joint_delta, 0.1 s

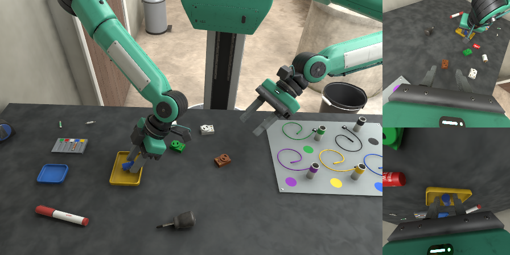R joints 97 15 -125 83 -108 78 -49, 694 -163 22, 32 -48 -82, 84 55 0, 34. L joints 85 59 -101 123 -125 32 31, 568 141 117, 50 -59 -63, -76 -65 0, 50. Torso joints 590. Camera 1131 94 643, -69 -14 -71, -21 98 1

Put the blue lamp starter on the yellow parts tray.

R514504506510508510496500 L500500500500499500500500
